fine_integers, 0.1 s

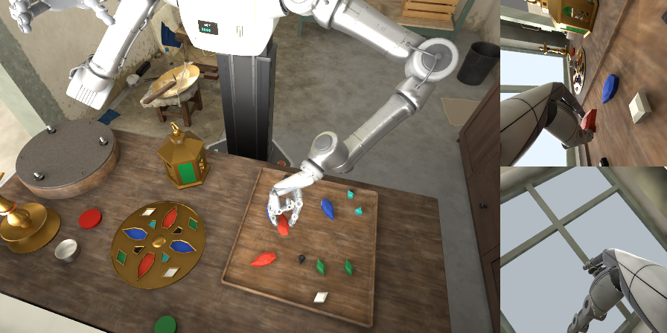R 594 -76 590, 73 67 -13, 67 -69 28, 104, tips 9 -10 133, 25 112 135, 7 113 135, -11 113 131. L 579 315 63, 69 14 -71, -25 97 -5, 12, tips 15 -31 134, 16 -72 135, 7 -47 69, -10 -45 62. Base. Camera 995 356 806, -60 -19 -77, -28 96 -2
59414,-7558,59035,-18899,-10560,-18452,10370,876,-995,13308,2490,11224,13492,653,11268,13535,-1139,11308,13135,57911,31456,6344,-3157,23356,684,1240,1530,-3082,13421,1641,-7179,13507,681,-4705,6923,-1050,-4489,6162,0,0,0

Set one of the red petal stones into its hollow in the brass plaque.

59414,-7545,59030,-18881,-10561,-18461,10370,877,-993,13308,2491,11222,13493,654,11266,13535,-1140,11305,13136,58682,25634,6588,-2286,22951,370,0,1634,-4689,12999,1788,-5695,13113,680,-4781,6816,-1150,-4589,6062,-1,-12,-3
